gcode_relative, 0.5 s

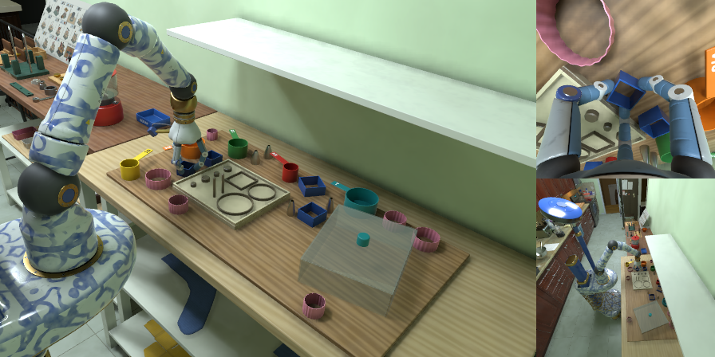R 497 133 900, 0 0 -100, 93 38 0, 40, tips 0 -26 145, 26 13 146, -26 13 146. Base. Camera -218 -804 1585, 65 55 -52, 68 -73 6

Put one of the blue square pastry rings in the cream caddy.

G91 G1 X6.6 Y-11.9 Z36.9 A0.0 B0.0 C5.7 S25.4
